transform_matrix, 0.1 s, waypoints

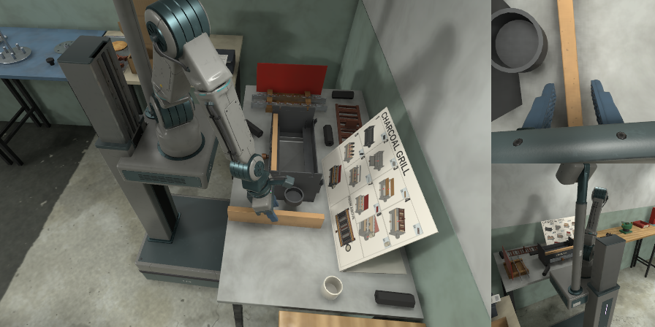R 401 -215 73, 37 1 -93, 2 -100 0, 40. Base. Camera 373 -680 857, -8 63 -77, 99 12 0
matrix: 0.928 0.018 0.372 0.401 0.016 -1.000 0.008 -0.215 0.372 -0.001 -0.928 0.073; gripper: 0.040
base: 0.000 0.000 0.000

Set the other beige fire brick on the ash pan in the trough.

matrix: 0.928 0.018 0.373 0.401 0.016 -1.000 0.008 -0.215 0.373 -0.002 -0.928 0.067
